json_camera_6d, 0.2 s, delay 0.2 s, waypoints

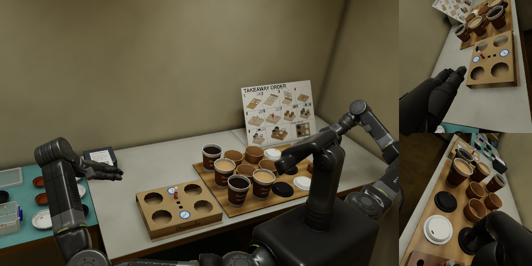R 532 85 1470, -7 86 51, -99 2 -17, 19, tips 15 23 124, 15 70 126, 7 43 74, -10 40 66, -21 39 60. L -308 181 1042, -7 85 51, -53 41 -75, 30, tips 56 -104 75, 26 -143 96, 4 -153 102, -18 -145 97, -40 -123 85. Base. Camera 933, 7 -85 -51
{"right": {"position": [0.532, 0.085, 1.470], "rotation": [0.155, 0.517, -0.841, -0.985, 0.018, -0.171], "gripper": 0.019, "thumb": [0.015, 0.023, 0.124], "index": [0.015, 0.070, 0.126], "middle": [0.007, 0.043, 0.074], "ring": [-0.010, 0.040, 0.066], "little": [-0.021, 0.039, 0.060]}, "left": {"position": [-0.308, 0.181, 1.042], "rotation": [0.848, 0.323, -0.421, -0.526, 0.407, -0.747], "gripper": 0.030, "thumb": [0.056, -0.104, 0.075], "index": [0.026, -0.143, 0.096], "middle": [0.004, -0.153, 0.102], "ring": [-0.018, -0.145, 0.097], "little": [-0.040, -0.123, 0.085]}, "base": [0.000, 0.000, 0.000]}

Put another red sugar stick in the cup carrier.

{"right": {"position": [0.537, 0.093, 1.480], "rotation": [0.155, 0.518, -0.841, -0.985, 0.017, -0.171], "gripper": 0.018, "thumb": [0.015, 0.023, 0.124], "index": [0.015, 0.070, 0.126], "middle": [0.007, 0.043, 0.074], "ring": [-0.010, 0.040, 0.065], "little": [-0.021, 0.039, 0.060]}, "left": {"position": [-0.308, 0.182, 1.042], "rotation": [0.846, 0.325, -0.423, -0.529, 0.405, -0.746], "gripper": 0.029, "thumb": [0.055, -0.104, 0.075], "index": [0.026, -0.143, 0.096], "middle": [0.004, -0.153, 0.102], "ring": [-0.018, -0.145, 0.097], "little": [-0.040, -0.122, 0.085]}, "base": [0.000, 0.000, -0.001]}
